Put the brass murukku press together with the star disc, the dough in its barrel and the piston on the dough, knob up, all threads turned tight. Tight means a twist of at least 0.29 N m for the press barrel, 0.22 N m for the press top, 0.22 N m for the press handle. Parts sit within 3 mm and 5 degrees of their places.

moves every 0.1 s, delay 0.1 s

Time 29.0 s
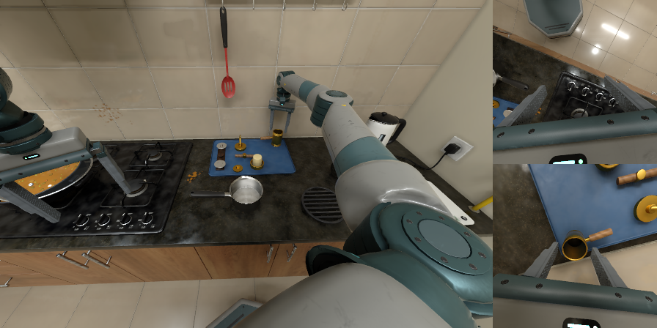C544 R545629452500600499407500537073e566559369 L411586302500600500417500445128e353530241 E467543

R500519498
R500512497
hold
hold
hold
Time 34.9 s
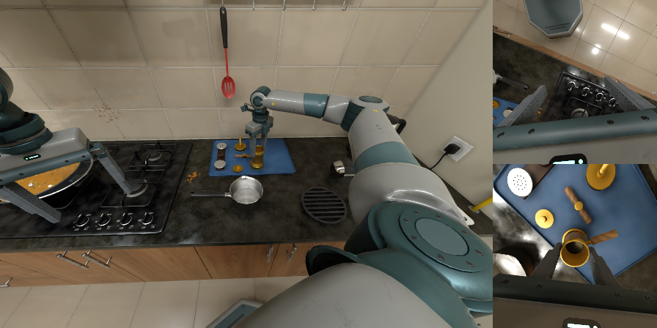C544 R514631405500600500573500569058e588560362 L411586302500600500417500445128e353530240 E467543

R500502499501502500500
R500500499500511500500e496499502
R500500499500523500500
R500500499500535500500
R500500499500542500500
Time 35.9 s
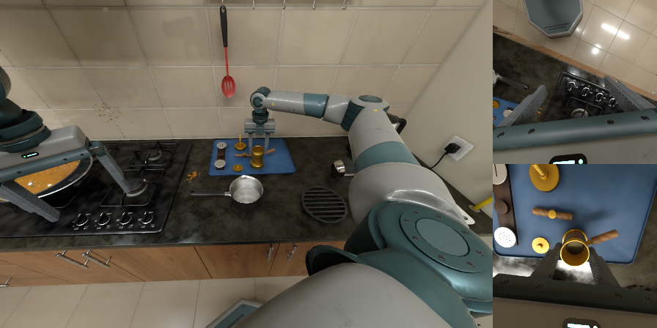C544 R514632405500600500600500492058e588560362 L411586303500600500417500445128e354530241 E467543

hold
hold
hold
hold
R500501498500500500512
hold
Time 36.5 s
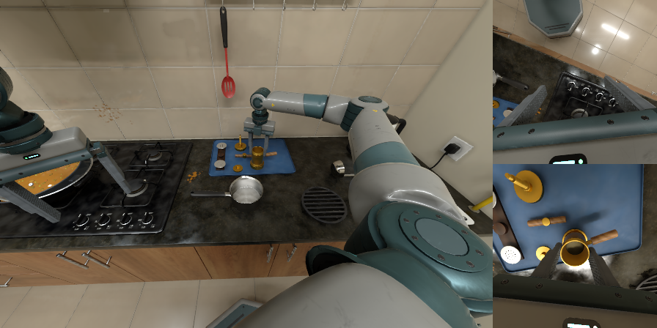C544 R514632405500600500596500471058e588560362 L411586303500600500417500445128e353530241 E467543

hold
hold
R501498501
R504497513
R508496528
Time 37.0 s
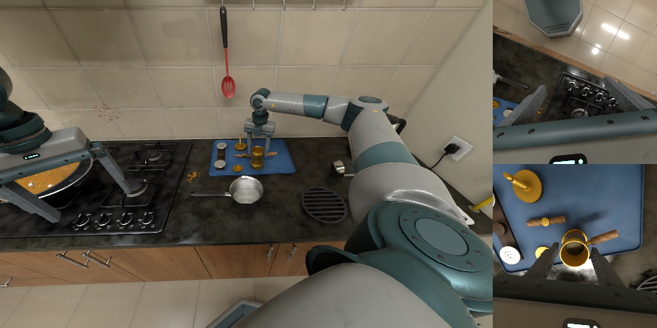C544 R514632405500600500596500471070e588561362 L411586303500600500417500445128e353530241 E467543

R511494540
R513494544
R510495532
hold
hold
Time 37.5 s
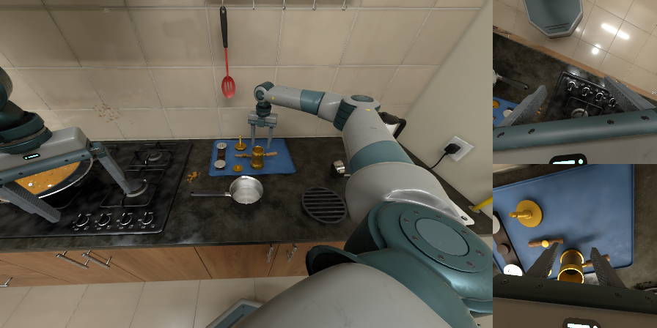C544 R518631420500600499596500471070e583560364 L411586303500600500417500445128e353530240 E467543

hold
R500498499
hold
R500503499500500500460
R500512499500500500460
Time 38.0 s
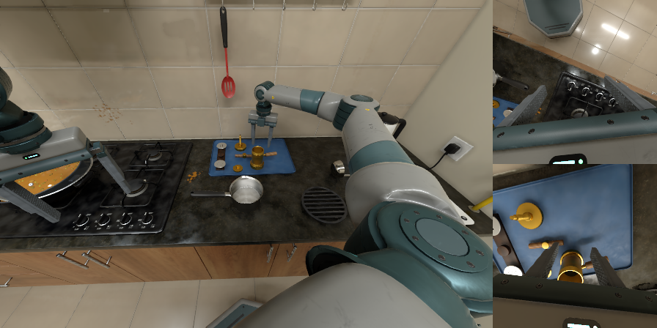C544 R518631421500600500596500471070e583560364 L411586303500600500417500445128e353530241 E467543

R503520497500499500460
R508524495500499500468
R516520490501498500500
R524512482501498500500
R527504469
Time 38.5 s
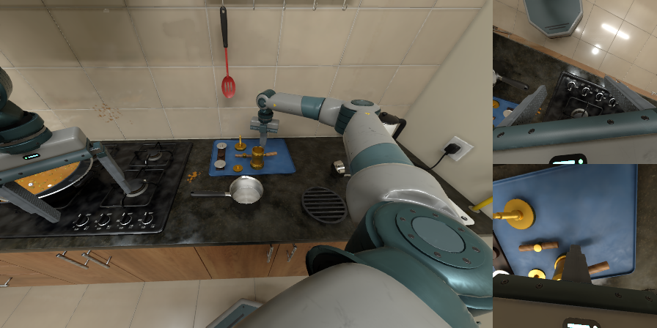C544 R522639419500600500596500473000e585563363 L411586303500600500417500445128e354530240 E467543

R526500454500498501500e540495482
R515498444
R500498438499498500500
R480498441499498500500
R462499450499497500500
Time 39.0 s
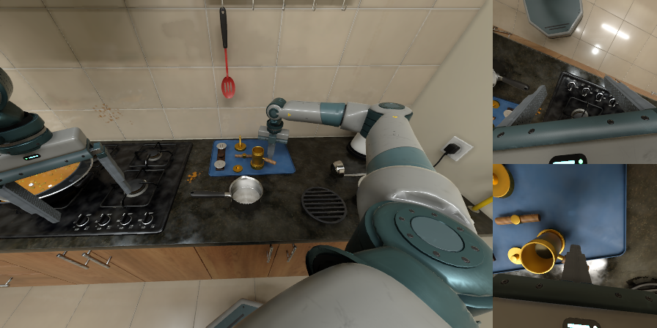C544 R528640399499600501597501476000e601562356 L411586303500600500417500445128e353530241 E467543

R448499466
R439499485499498500500
R439499506499498500500e444503525
R445499525499498500500
R458498542500498500500
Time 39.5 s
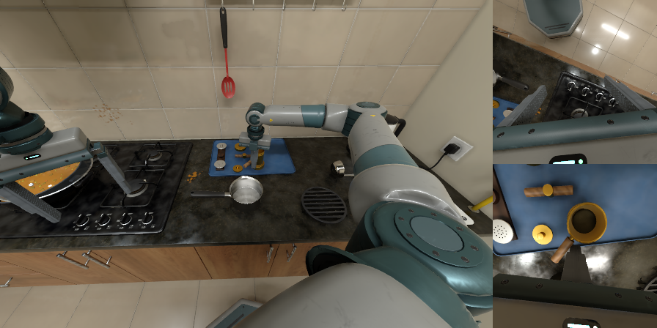C544 R506640391500600500598500479000e589564362 L411586303500600500417500445128e353530241 E467543

R474498554500498500500
R495498559501497500500
R516499558
R535499549502498501500
R551499536502498501500
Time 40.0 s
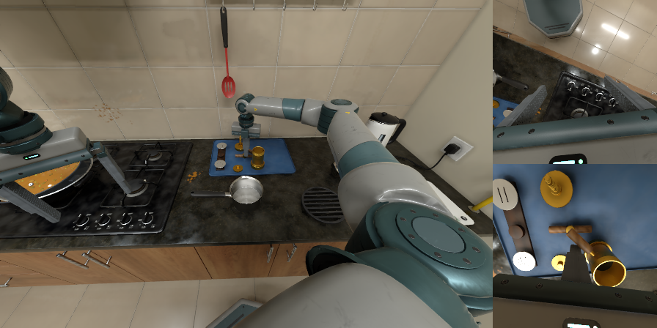C544 R501640414500600499598500482000e572564367 L411586303500600500417500445128e354530241 E467543

R560499517501498500500
R563498497501498500500
R556498476501498500500
R546498458501498500500e555495477
R529498445500498499500e545494479
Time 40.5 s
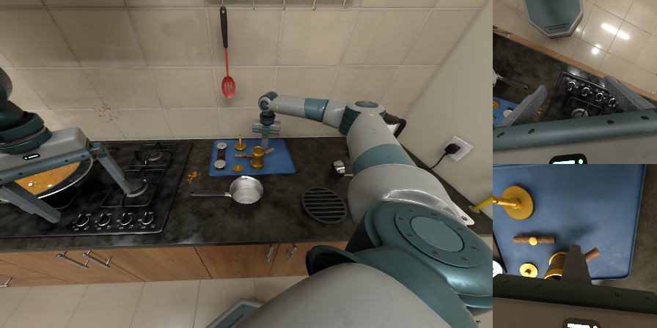C544 R524640416499600501599501485000e588564362 L411586302500600500417500445128e353530240 E467543

R509498437499498499500
R487499438499498500500
R468499445499498500500
R453499459499498500500
R442499476499497500500
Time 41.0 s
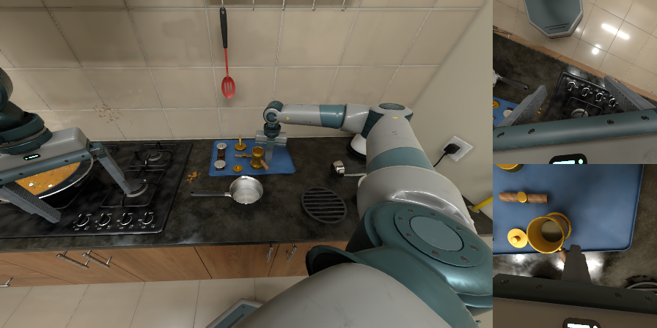C544 R523640393500600501599500488000e601563356 L410586303500600500417500445128e353530241 E467543

R439499497e446503525
R441499517499498500500
R452498535500498500500
R466498549
R487499558501498501500
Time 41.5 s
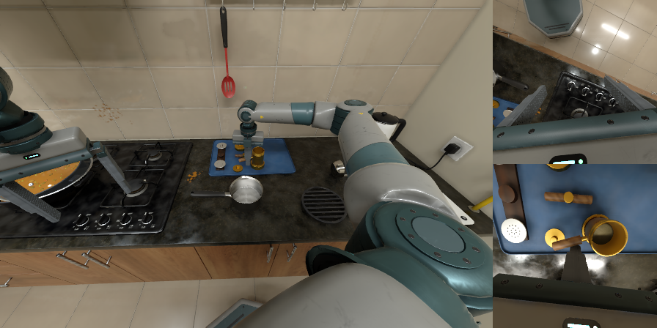C544 R500640397500600500600499491000e581564365 L411586303500600500417500445128e354530241 E467543

R507499560501498501500
R528499554501497501500
R545499542
R556499525501498500500
R562498505502498500500
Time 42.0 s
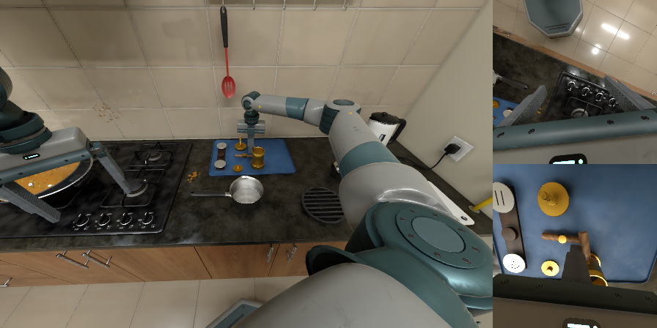C544 R510640420500600499600500495000e577564366 L411586302500600500417500445128e354530240 E467543

R559498484
R552498465501498500500e556494478
R536498450500498500500
R518498440499498499500
R496499437499498499500
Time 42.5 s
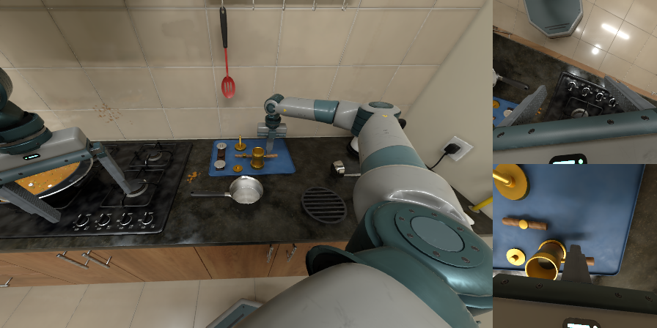C544 R529640409499600501600501497000e596563359 L411586303500600500417500445128e353530241 E467543

R477499441499498500500
R459499453499497500500
R446499468
R439499488499498500500e451502524
R439499508499498500500
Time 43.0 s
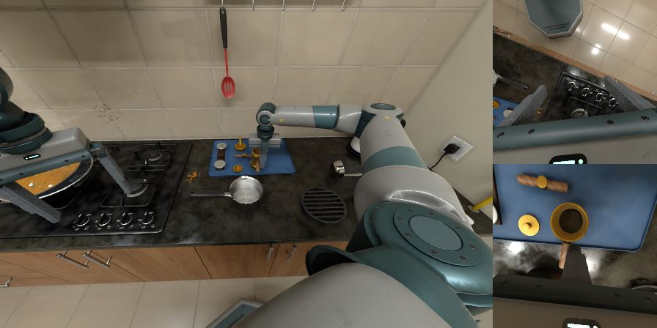C544 R516640389500600501600500501000e597564358 L410586303500600500417500445128e353530241 E467543

R447499529500498500500
R460498544500498500500
R479499555500498500500
R498498560501498501500
R519498557501498501500
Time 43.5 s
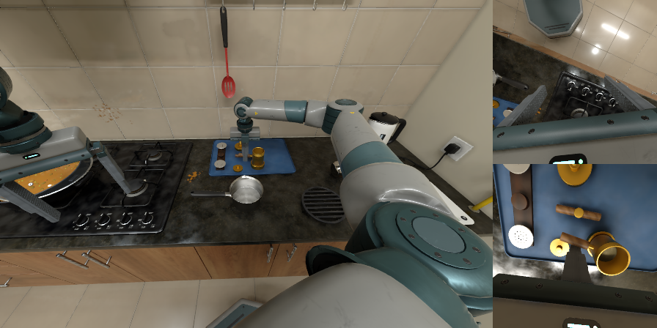C544 R498640405501600499600499504000e575564366 L411586303500600500417500445128e354530241 E467543

R538498548502498501500
R545499534502498500500
R541499519
R526493507
R509481502
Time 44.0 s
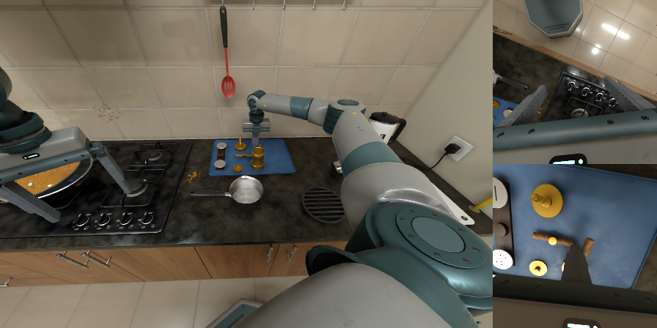C544 R512640421500600500600500506000e576564366 L411586302500600500417500445128e353530241 E467543

R498477499
R495482499
hold
hold
hold
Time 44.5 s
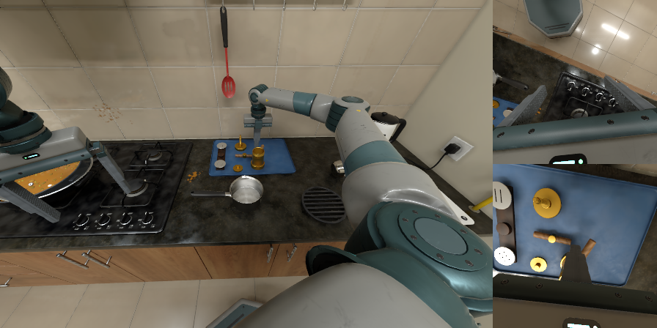C544 R513634422500600500600500506000e578562366 L411586303500600500417500445128e354530241 E467543

R496484494500500500531
R489470488
R477463476e494484502
R466468464e488485504
R458484455
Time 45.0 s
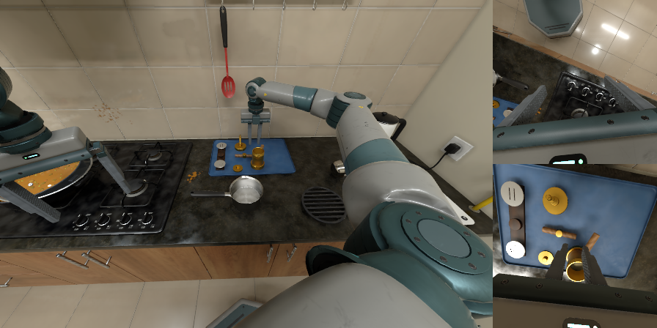C544 R508625417500600501600500506031e578559366 L411586302500600500417500445128e353530241 E467543

R455502453
R459524457
R466540464
R477548475
R487546485
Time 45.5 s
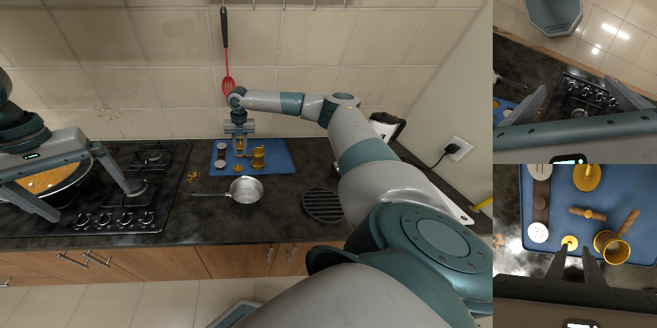C544 R491632400500600501600499506031e571560368 L411586303500600500417500445128e354530241 E467543

R495531493
hold
R499503498
hold
hold
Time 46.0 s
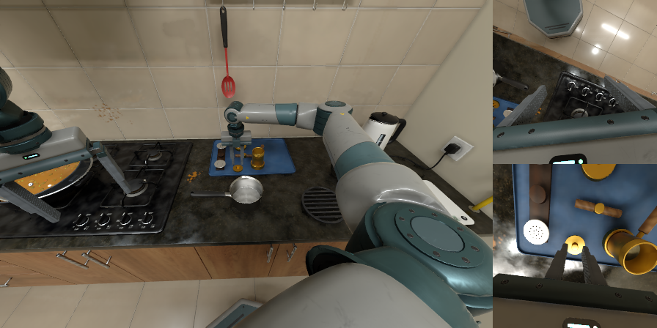C544 R489642397500600500600500506031e569566368 L411586303500600500417500445128e354530241 E467543

hold
R500507499
R501515499
R501519499
R501517499
R500511499
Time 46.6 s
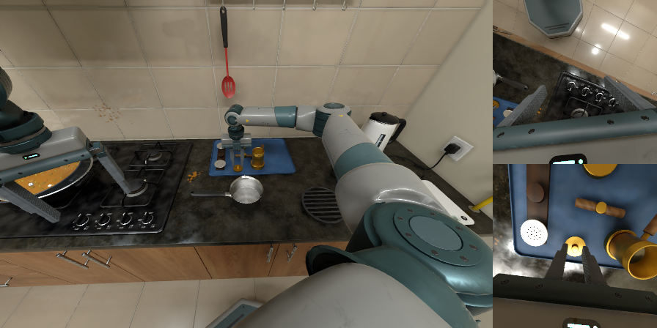C544 R489647397500600500600500506031e568569368 L411586303500600500417500445128e354530241 E467543

hold
hold
hold
R500498499500500500469
hold
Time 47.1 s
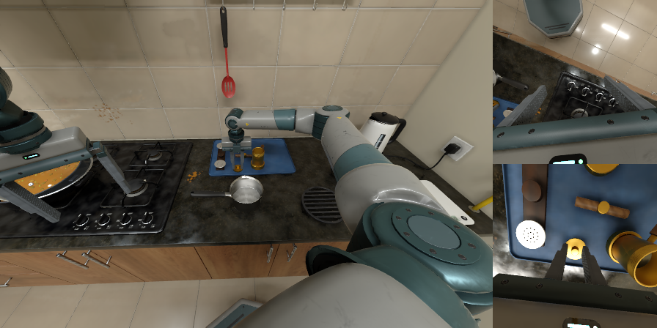C544 R489649397500600500600500506027e568569367 L411586303500600500417500445128e354530241 E467543

hold
hold
R500497499
R501487499
R502475499
R505459500e504481501
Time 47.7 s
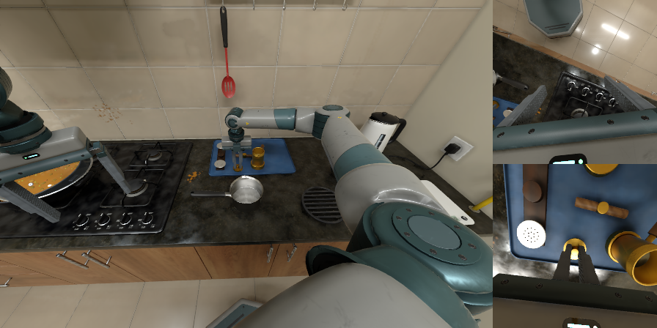C544 R489647397500600500600500506015e568569367 L411586303500600500417500445128e354530241 E467543

R508449501e506475501
R515444503
R522445505
R530448507
R537455509
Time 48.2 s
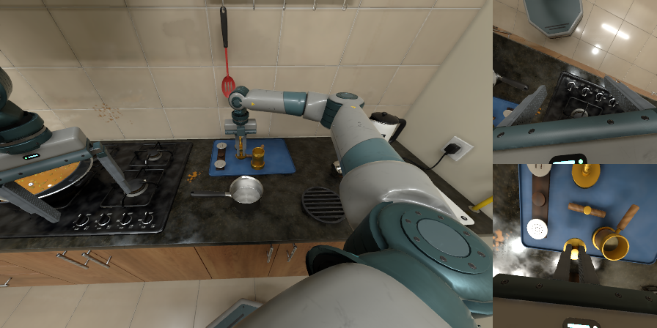C544 R496624400500600500600500506015e576558367 L411586303500600500417500445128e354530241 E467543

R544468511
R547483512
R538503509
R525517506500500500500
R512517502
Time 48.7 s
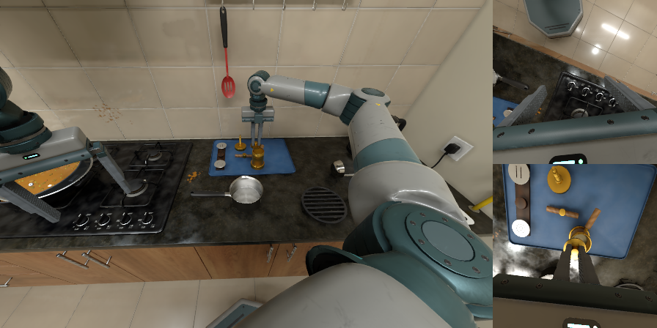C544 R512619404500600500600500506015e587556363 L411586303500600500417500445128e353530241 E467543

R504509500
hold
hold
hold
hold
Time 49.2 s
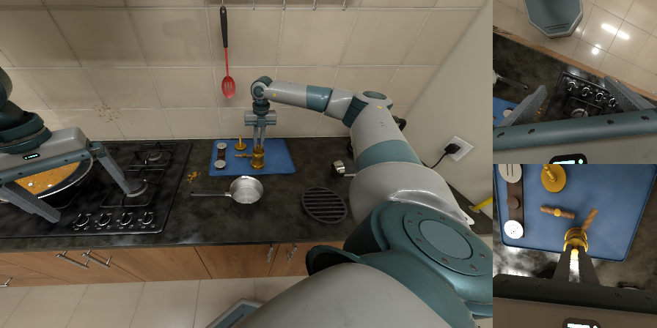C544 R514622405500600500600500506015e589557362 L411586303500600500417500445128e353530241 E467543

R501501499
R502504498
R502507498
R501509498
R500513499
R500517499
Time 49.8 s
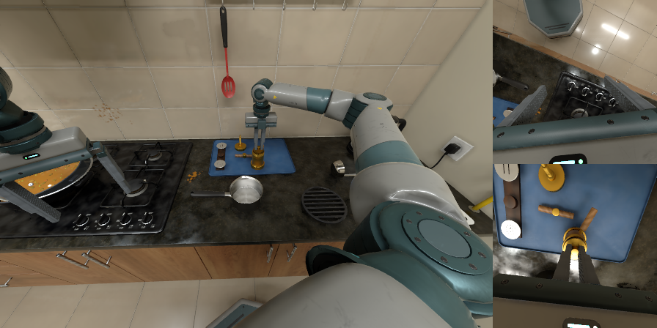C544 R514625405500600500600500506015e589559362 L411586303500600500417500445128e353530241 E467543

R500518498
R500517498e497505501
R500512498e497503501
R500507499e497501501
R500503499
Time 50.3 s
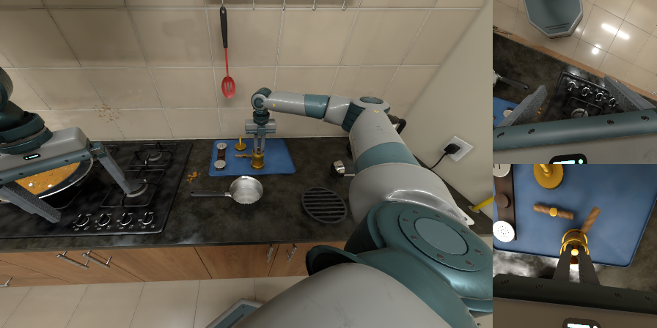C544 R514633405500600500600500506015e589561362 L411587303500600500417500445128e353530241 E467543

hold
hold
hold
R500499498500500500510
R500499498500500500504
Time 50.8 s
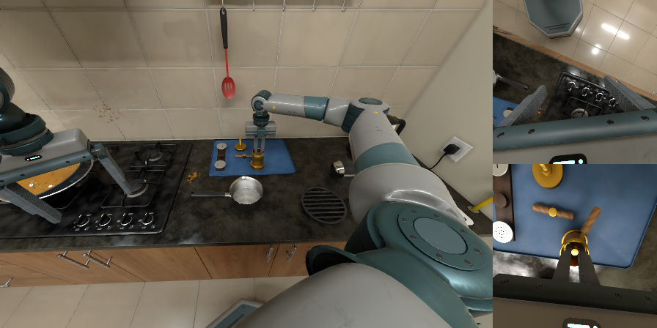C544 R514634405500600500600500506015e589561362 L411587303500600500417500445128e353530241 E467543

hold
hold
R500498499
R499495499
R499492499
R499488498
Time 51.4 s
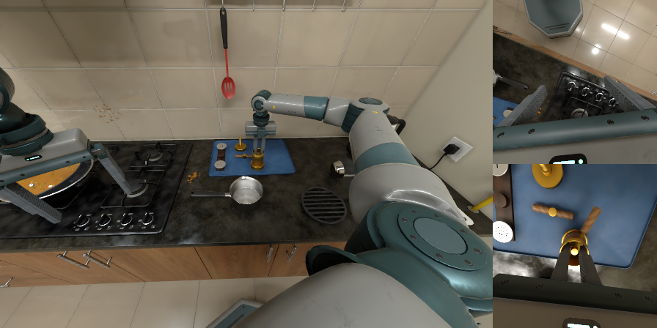C544 R514634405500600500600500506019e589561362 L411587303500600500417500445128e353530241 E467543

R500484498
R500479498
R499477500500498500500
R494482505500488500500
R488490510500477500500
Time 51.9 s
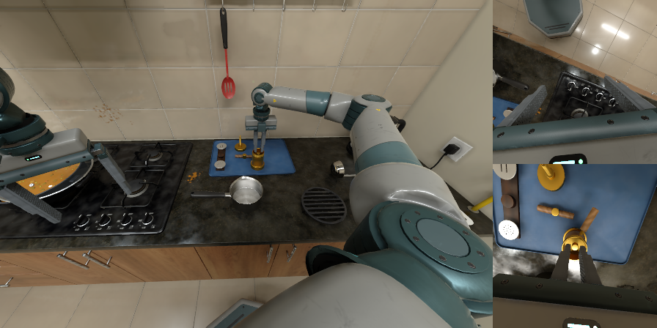C544 R514627405499600500600501508019e589559362 L411587303500600500417500445128e353530241 E467543

R483500514500469499500
R480506516501466499500
R480510517501465500500
R481512516501465500500
R482513516500465500500
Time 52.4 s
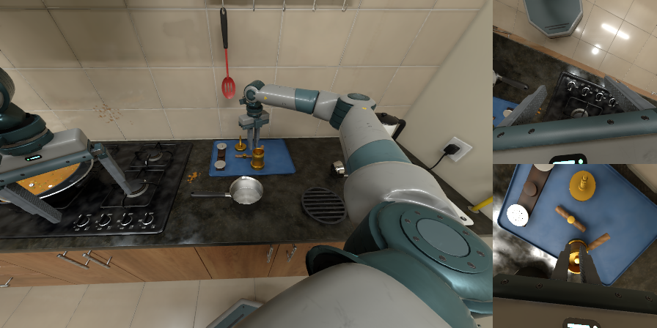C544 R507628412500600500586500552019e580559365 L411587303500600500417500445128e353530241 E467543

R483515515501465500500
R483516515501465500500
R483517514501465500500
R486518512501465500500e475506505
R489518510501465500500
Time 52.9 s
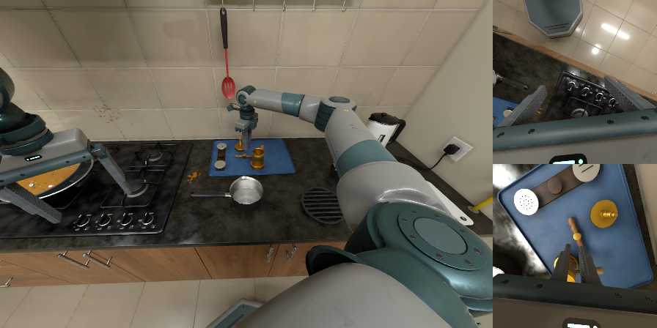C544 R499635419500600500548500588019e570563368 L411587303500600500417500445128e353530241 E467543

R492515506501465501500
R496512503500467500500
R498507500500477500500
R499502500501488500500
hold
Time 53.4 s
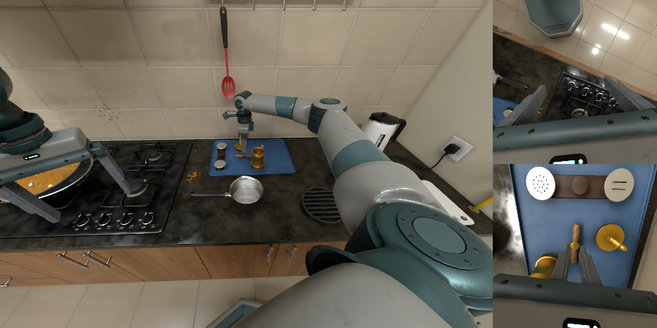C544 R497641421500600500505500600019e564564369 L411586302500600500417500445128e353530241 E467543

hold
R500499498500500500500
hold
R500505498500500500515
R500515499500499500500
R500523499
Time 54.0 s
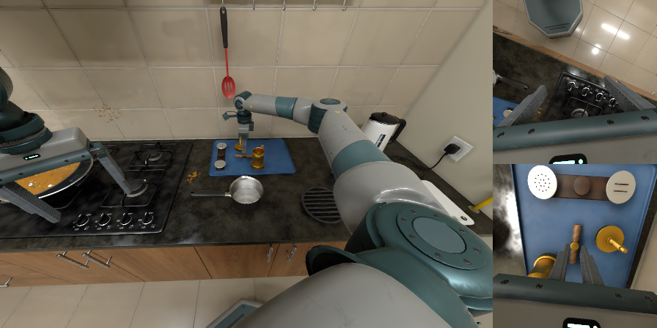C544 R497641421500600500503500600034e564565369 L411586303500600500417500445128e353530241 E467543

R500524498
R500517498500499500500
R501508498
hold
hold
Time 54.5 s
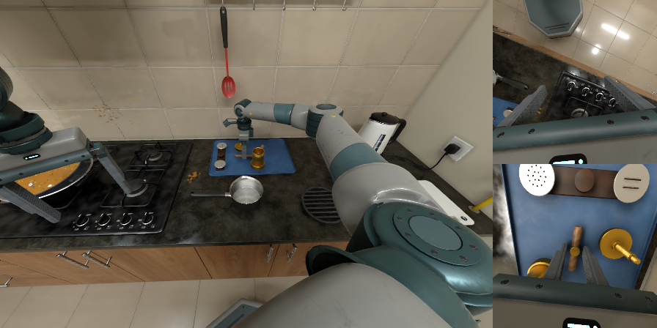C544 R497650421500600500502500600034e563569368 L411586302500600500417500445128e354530241 E467543

R500499499
hold
R500499499500500500466
hold
hold
hold
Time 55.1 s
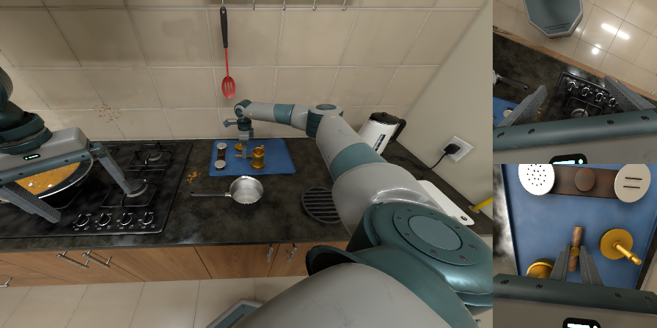C544 R497650421500600500502500600021e563569368 L411586303500600500417500445128e354530241 E467543

R500496499
R499484501500502500500
R498469504500503500500
R496454513500504500500
R493446522500503500500
R489445533500503500500
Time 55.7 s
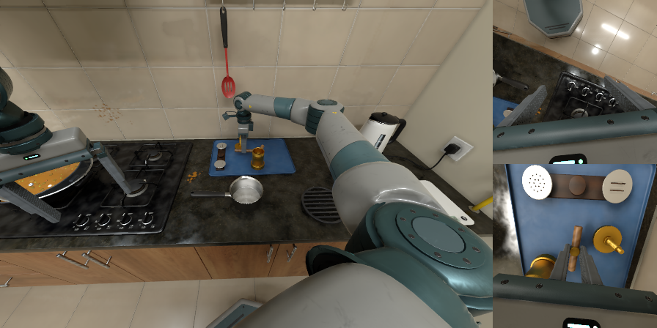C544 R496640424500600500505500600021e562565369 L411586302500600500417500445128e353530241 E467543

R487451541501503500500
R487468541501504500500
R489485536501504499500
R494496522
R497499510
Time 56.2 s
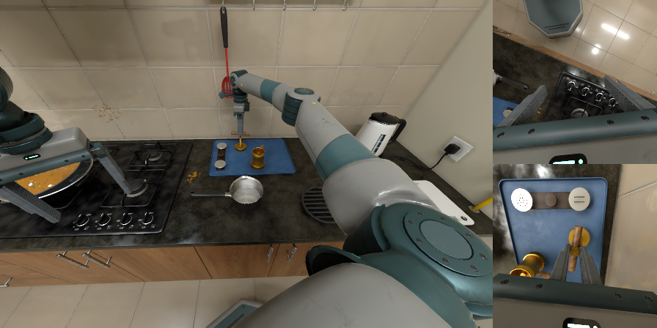C544 R491625441500600498511502599021e538557370 L411586302500600500417500445128e354530240 E467543

hold
hold
hold
hold
hold
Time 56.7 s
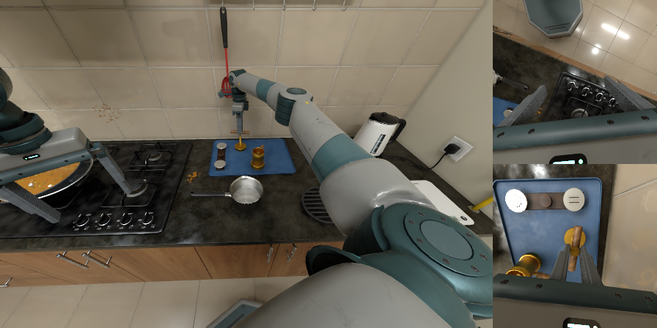C544 R491625442500600500511500599021e536557370 L411586302500600500417500445128e353530241 E467543

hold
R501499497
R501499496
hold
hold
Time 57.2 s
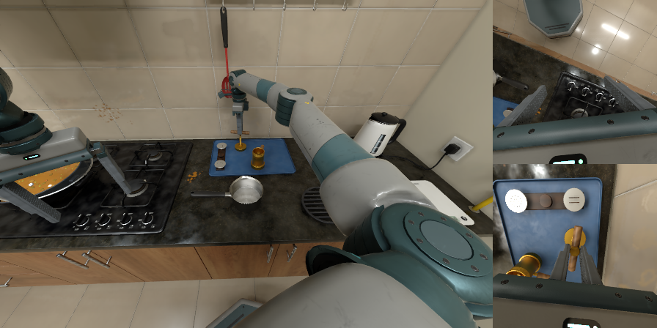C544 R491625442500600500511500599021e537557369 L411586302500600500417500445128e354530240 E467543

hold
R500501498
R500503499
R500506499
R501506498501500501500
R501506497
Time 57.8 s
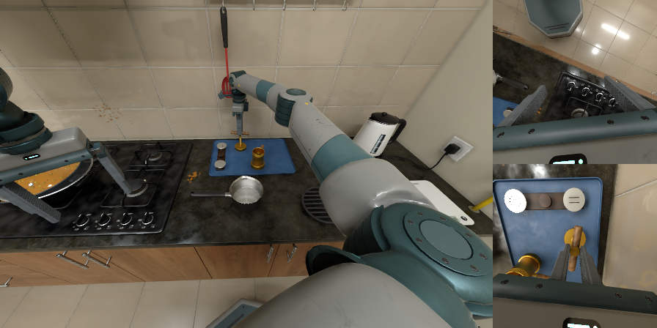C544 R491626442500600499511501599021e536558369 L411586302500600500417500445128e354530241 E467543

R502506497
R501507497
R500505498500502500500
R500502498500512500500
R500502498500524500500
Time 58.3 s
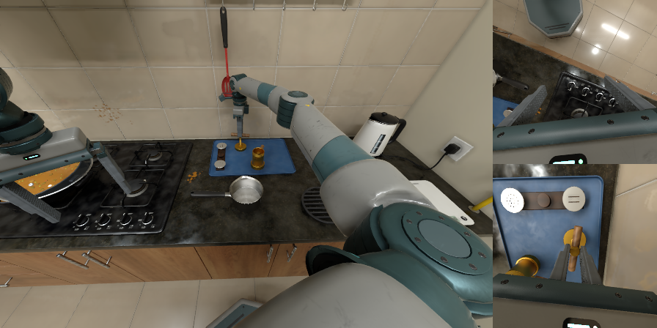C544 R491629442499600500511500599021e538559370 L411586302500600500417500445128e354530241 E467543

R500502498500538500500
R500502498500548500500
R500502498499555500500
R500502498499557500500
R500502498500558500500
